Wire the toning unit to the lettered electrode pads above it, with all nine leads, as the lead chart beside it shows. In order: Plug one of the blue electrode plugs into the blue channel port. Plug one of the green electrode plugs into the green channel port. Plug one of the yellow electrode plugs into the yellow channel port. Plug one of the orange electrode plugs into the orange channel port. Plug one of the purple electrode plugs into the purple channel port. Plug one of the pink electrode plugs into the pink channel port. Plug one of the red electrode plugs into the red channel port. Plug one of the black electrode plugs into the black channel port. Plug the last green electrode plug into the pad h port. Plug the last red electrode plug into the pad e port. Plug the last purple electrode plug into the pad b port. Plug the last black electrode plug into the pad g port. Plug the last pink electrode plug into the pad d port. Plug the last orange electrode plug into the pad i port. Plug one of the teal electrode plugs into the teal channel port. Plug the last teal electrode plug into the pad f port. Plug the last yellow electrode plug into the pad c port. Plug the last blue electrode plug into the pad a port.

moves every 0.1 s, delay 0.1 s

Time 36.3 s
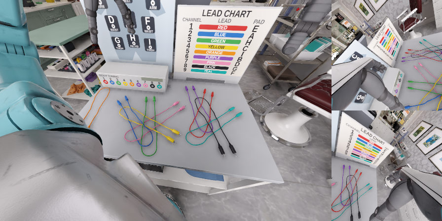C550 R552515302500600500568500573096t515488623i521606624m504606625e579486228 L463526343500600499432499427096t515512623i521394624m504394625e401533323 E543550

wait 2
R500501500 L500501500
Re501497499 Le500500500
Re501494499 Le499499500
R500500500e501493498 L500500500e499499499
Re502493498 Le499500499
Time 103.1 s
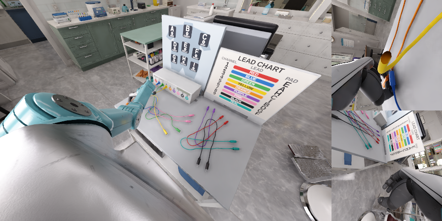C550 R626606242542591494514500599024t515527624i521566625m504566625e610541152 L439652385470585457583500444001t518465605i519442607m507456568e460596321 E543550

L500487498499506499500m500500497
L501476497499514498500t502485491i503515491m500500497
L501475495499523496500t501489494i502511494
L501479494498529495500i502512494m500499498
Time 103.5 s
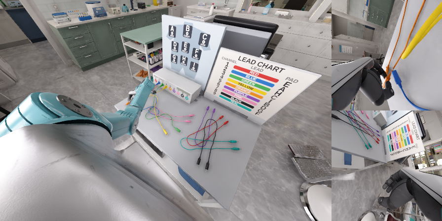C550 R626606242542591494514500599024t515527624i521566625m504566625e610541152 L439645384466586461573498432001t518465606i519442607m507456564e457600317 E543550

L501481494497532496500t502487493i503513493e469512475
L501482494496533496500t502485491i503515491
L501482493495533496500t502483490i504517489
L500483493495532496500
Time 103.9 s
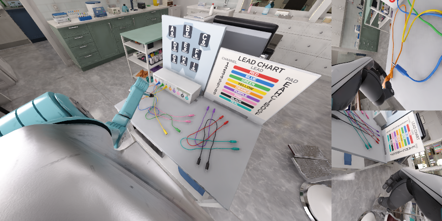C550 R626606242542591494514500599024t515527624i521566625m504566625e610541152 L439637382457587476533490406002t518465606i518442607m507455563e445606306 E543550

L500484493495532497500
L500485493495532498500
L500486493494532498500
L500487493494532499500
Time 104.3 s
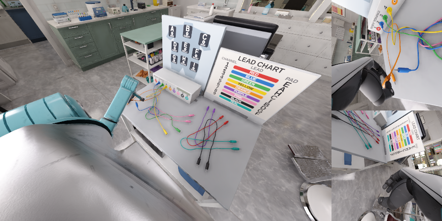C550 R626606242542591494514500599024t515527624i521566625m504566625e610541152 L439630380452587492484483403001t518465606i518442607m507455563e432605299 E543550

L499488493494532500500
L499489494494532500500
L500491494494532501500
L500493495494532502500
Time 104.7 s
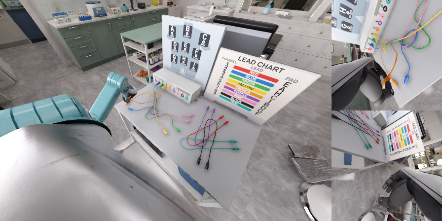C550 R626606242542591494514500599024t515527624i521566625m504566625e610541152 L439625377452587508441475423001t518465606i518442607m507455563e420601296 E543550

L499494495494531502500
L499495496495527502500
L499497498497515501500t501485492i503515491
Lt501489494i502511493m500499499
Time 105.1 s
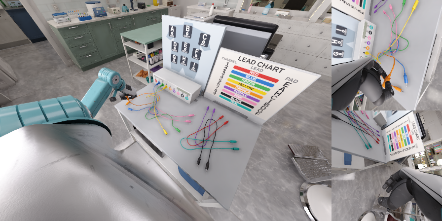C550 R626606242542591494514500599024t515527624i521566625m504566625e610541152 L439622376456587522416468456001t518465606i518442607m507455563e411594297 E543550

Lt501493497i502508496
hold
L500500500500500500500 B500501498
B499505490
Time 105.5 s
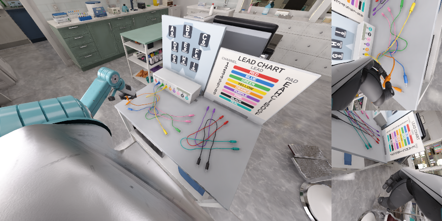C550 R626606242542591494514500599024t515527624i521566625m504566625e610541152 L439622376456587522415468457002t518466606i519442608m507454562e410593297 E543550

B497511476
B496518462
B495524450
B494528440
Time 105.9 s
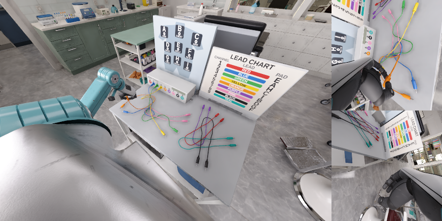C550 R626607242542591494514500599024t515527624i521566625m504566625e612541154 L439622376456587522415468457002t518466606i520442608m507454562e410593295 E543550

B494531433
B494532430
B494532430
B495530434
